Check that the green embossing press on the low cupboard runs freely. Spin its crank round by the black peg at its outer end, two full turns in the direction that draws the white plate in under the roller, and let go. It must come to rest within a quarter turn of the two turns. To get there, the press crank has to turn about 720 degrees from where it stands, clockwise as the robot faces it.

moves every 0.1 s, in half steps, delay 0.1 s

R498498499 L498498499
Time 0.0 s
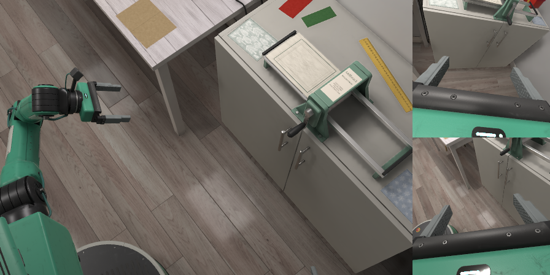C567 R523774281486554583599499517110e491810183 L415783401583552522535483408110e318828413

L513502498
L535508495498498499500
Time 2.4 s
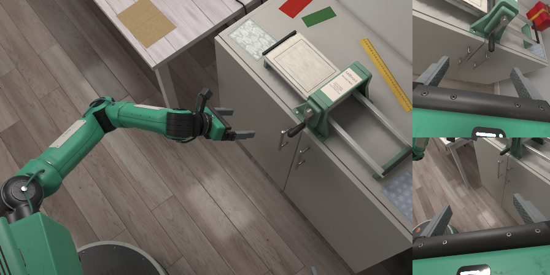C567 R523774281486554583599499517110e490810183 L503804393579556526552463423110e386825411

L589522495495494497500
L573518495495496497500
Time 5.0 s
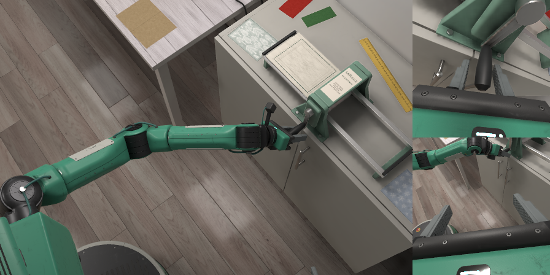C567 R523774281486554583599499517110e490810183 L547835398577556529557459429042e414828389

hold
hold
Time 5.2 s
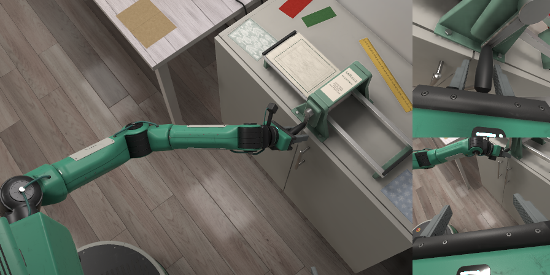C567 R523774281486554583599499517110e490810183 L548836399577556529557459429042e415826389

L497498501500500500477
hold
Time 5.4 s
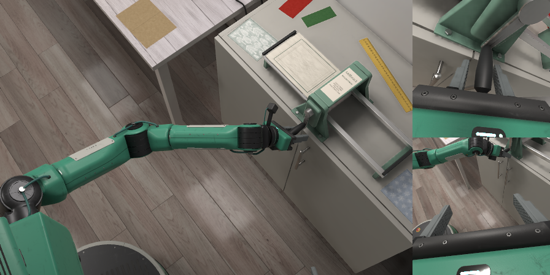C567 R523774280486554583599499517110e490810183 L548836399577556529557459429042e415827389

hold
hold
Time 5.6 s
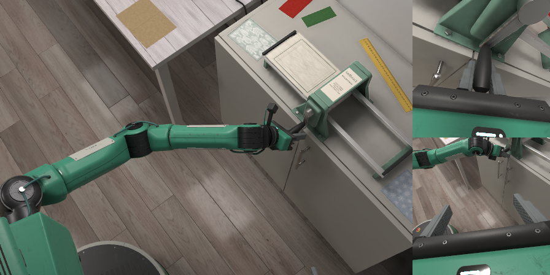C567 R523774280486554583599499517110e490810183 L548836399577556529557459429023e415826389

L495498504
L488498512500500500495
L479494523
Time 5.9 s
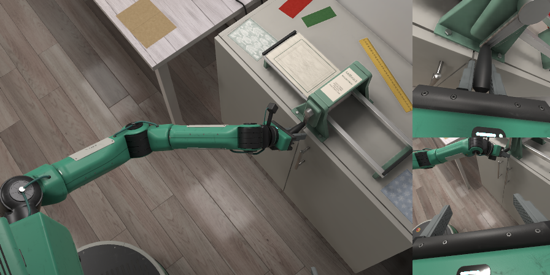C567 R523774280486554583599499517110e490810183 L548836399577557529557459429023e415826390

L470486535
L463466546
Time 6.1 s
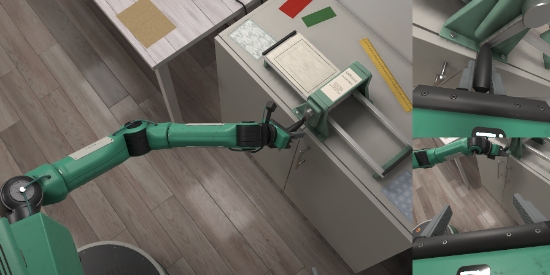C567 R523774280486554583599499517110e490810183 L546836401577557530557460429023e413827391

R495496501 L460438551498500496506
L462414547499500497505
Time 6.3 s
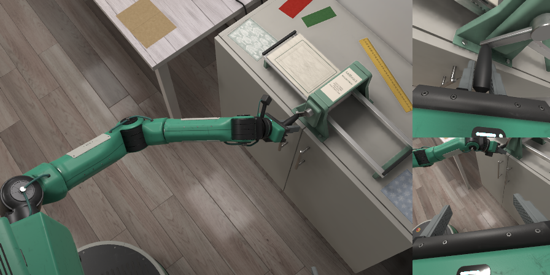C567 R523774281486554583599499517110e490810183 L542833406577557530558460429023e410826394

L471398536
L485394521
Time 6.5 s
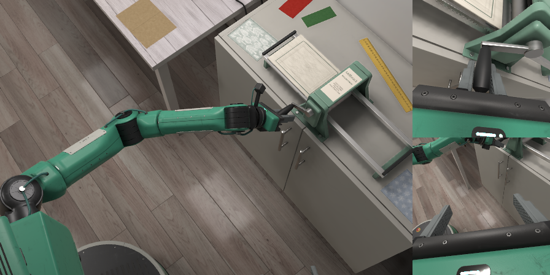C567 R523774281486554583599499517110e491810183 L537824411577557530558460429024e407824399

R498498499 L495398509
L507406492
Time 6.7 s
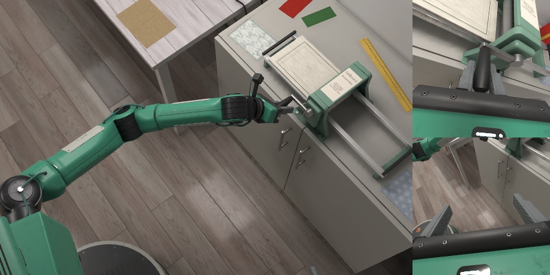C567 R523774280486554583599499517110e490810183 L536814413577557530557460429024e407819401

R497498501 L521414477
L532424461
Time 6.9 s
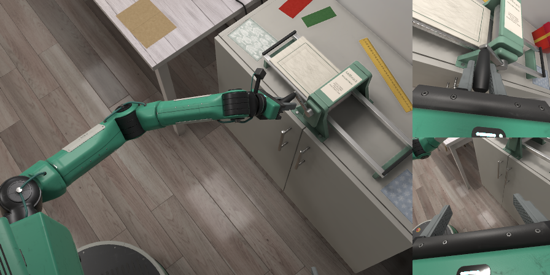C567 R523774281486554583599499517110e490810183 L538806411576557530558460429024e410814400

L542440448
L550460439
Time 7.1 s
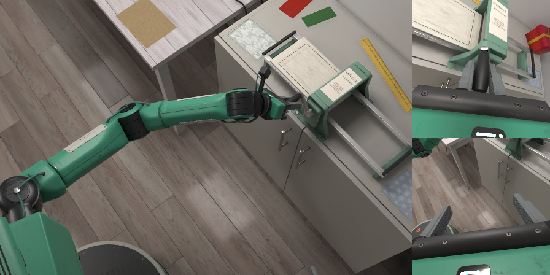C567 R522773281486554583599499517110e491810183 L542798405576557530558460429024e417808396

R500500500 L552484436
R500500500 L550512437e538486460
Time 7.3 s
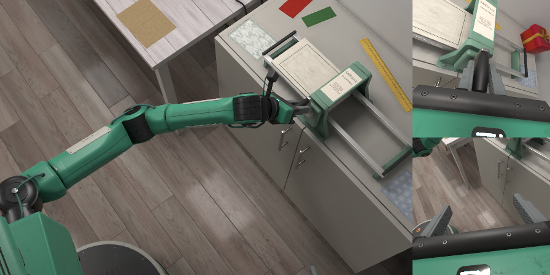C567 R523773281486554583599499517110e491810183 L546796401576557530558460429024e420806394

R499500497 L549540438e527492467
L542568446e524508468
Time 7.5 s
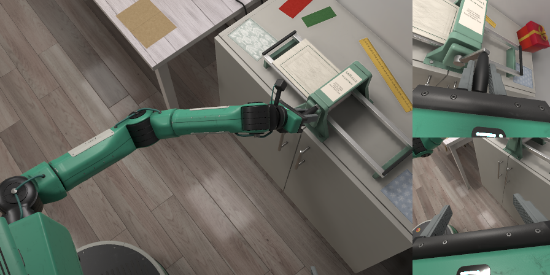C567 R523774281486554583599499517110e491810183 L551797394577556530557460429024e424804390

R499498502 L532592458e511518478
L518602474e501528487
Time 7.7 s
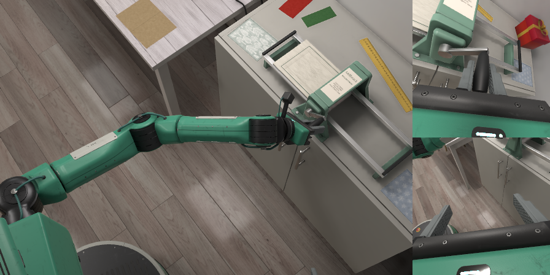C567 R523774280486554583599499517110e490810183 L556804388577556530557459429024e427804386

R497498505 L503602490e493542491
L490592508e486546501
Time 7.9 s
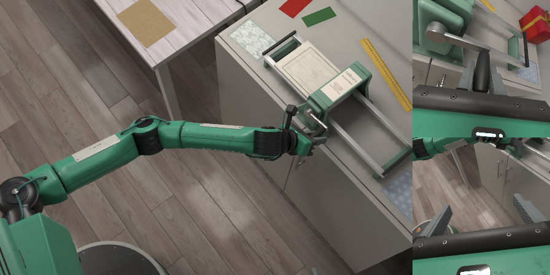C567 R523774280486554583599499517110e490810183 L559815385577556530557460429024e428807385

L476580525
L465568540
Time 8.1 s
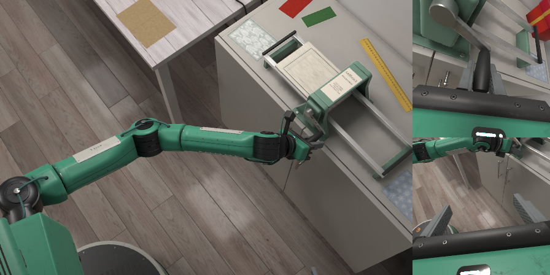C567 R523774280486554583599499517110e491810183 L558825386577556530557460429024e426811385

L454552554
L446534563
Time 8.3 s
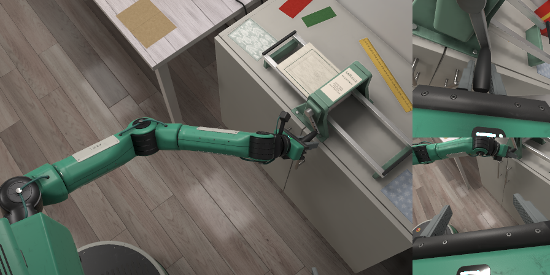C567 R523774280486554583599499517110e491810183 L554832390577557530557460428024e422816387

L444516567
L448488564
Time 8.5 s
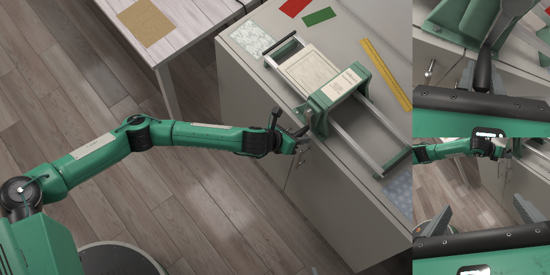C567 R523774280486554583599499517110e491810183 L549836397577557530557460429023e417819392

L451462562
L456436555
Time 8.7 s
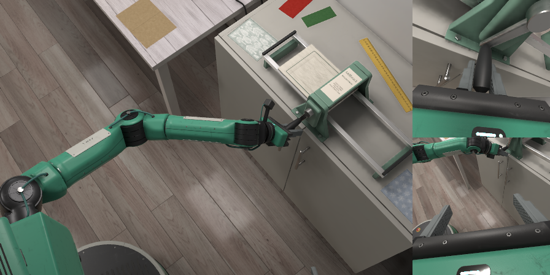C567 R523774281486554583599499517110e490810183 L544835404577557530557460429023e411820397

L462412547
R496496500 L475398534
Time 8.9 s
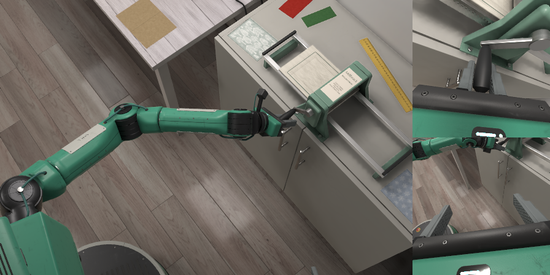C567 R523774281486554583599499517110e490810183 L539828410576557530558460429024e407818402

L486394520
L497398505
